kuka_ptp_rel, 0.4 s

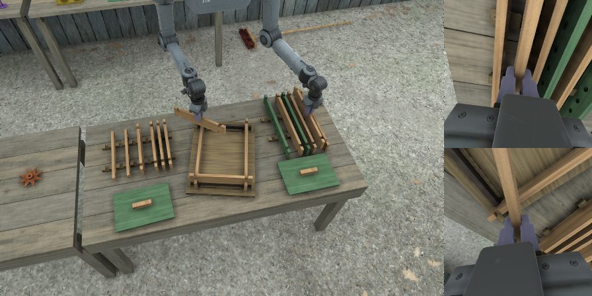R joints -14 3 -13 107 -2 -92 -36, 341 -176 171, 0 0 -100, 77 -64 0, 14. L joints -1 1 28 82 -4 -81 -24, 377 425 99, 0 0 -100, -1 -100 0, 14. Torso joints 610. Base. Camera 1382 -291 1390, -56 13 -82, 22 98 0

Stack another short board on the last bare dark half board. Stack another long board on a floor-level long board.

R: PTP_REL {A1 4.49, A2 1.28, A3 -14.22, A4 -3.52, A5 -3.28, A6 -0.39, A7 2.22}
R: GRIP(0.0)
L: GRIP(0.0)
